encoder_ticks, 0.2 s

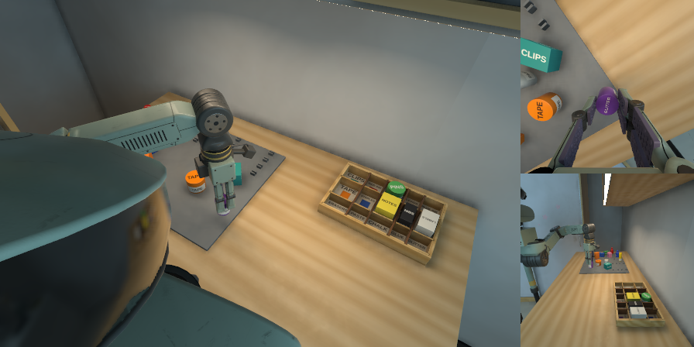R joints -82 106 70 128 65 96 -4, 561 83 100, 0 1 -100, -72 -69 0, 34. Torso joints 568. Base. Camera 143 -173 677, 65 25 -71, 35 -94 0
1119,3250,2840,3500,2790,3142,2003,34,568,0,0,2048

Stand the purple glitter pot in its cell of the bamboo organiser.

1211,3284,2851,3489,2772,3115,1921,26,568,0,0,2048
